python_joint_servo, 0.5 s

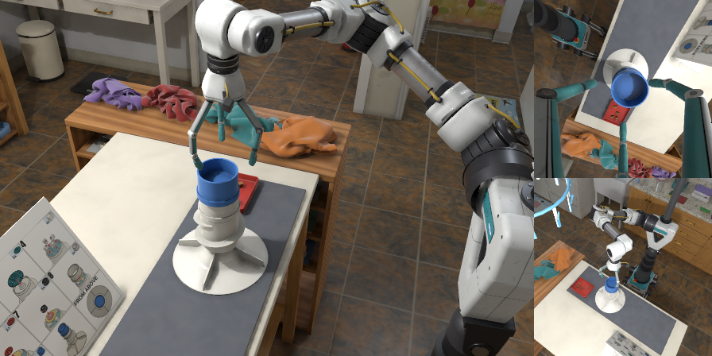R joints 121 32 -94 93 114 -100 70, 586 -117 330, 0 0 -100, 99 -13 0, 112, tips 0 -62 199, 54 31 199, -54 31 200. Torso joints 348. Base. Camera 322 717 979, 15 -76 -63, -97 -23 4
arm.servo_j([2.106, 0.560, -1.633, 1.629, 1.996, -1.743, 1.228])
arm.gripper.move(0.112)
arm.move_thumb(0.000, -0.062, 0.199)
arm.move_index(0.054, 0.031, 0.199)
arm.move_middle(-0.054, 0.031, 0.200)
torso.move(0.348)
base.move(0.000, 0.000, 0.000)

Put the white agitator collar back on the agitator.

arm.servo_j([2.198, 0.782, -1.597, 1.881, 2.089, -1.807, 1.290])
arm.move_thumb(0.000, -0.062, 0.200)
arm.move_middle(-0.054, 0.031, 0.199)
